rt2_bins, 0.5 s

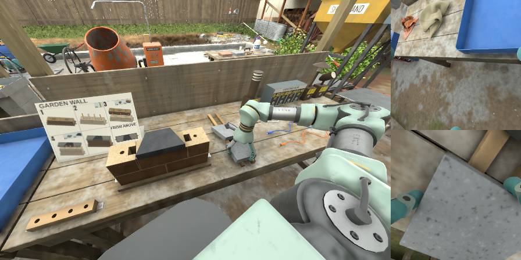R 340 -473 847, 0 0 -100, -26 -97 0, 109, tips 0 -48 147, 62 31 148, -63 31 148. L 375 567 1167, 67 47 -57, 37 -88 -29, 142, tips 0 82 146, 71 -41 147, -71 -41 147. Base. Head -33 41. Camera 96 -49 1373, 63 -41 -66, -55 -84 0

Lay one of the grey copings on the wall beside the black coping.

0 136 150 197 128 128 128 86 128 128 128 128 129 128 128 128 128 128 128 128 128 128 128 0 128 128 128 128 128 128 128 128 128 128 128 128 128 128
